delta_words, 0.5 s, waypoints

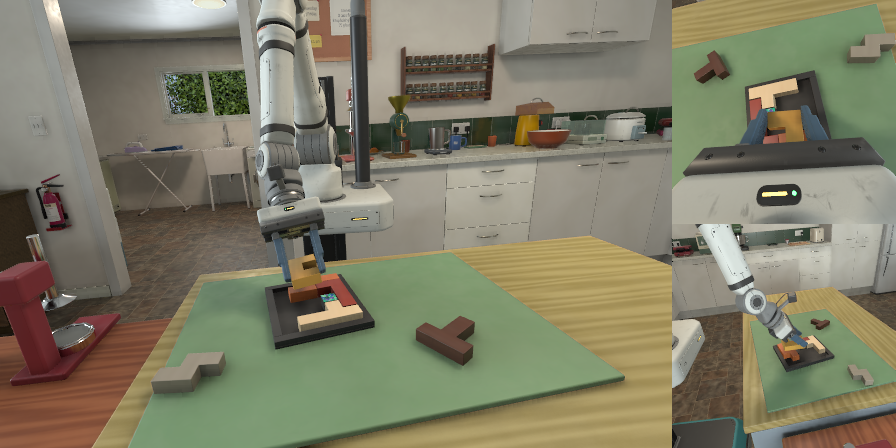R -66 232 510, 23 74 -63, -97 13 -20, 48. Camera 312, -2 29 96, 100 5 0

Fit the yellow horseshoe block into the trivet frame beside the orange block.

R left 29 down 16 near 2 tipnear 7 ccw 3 tipleft 6 close 8
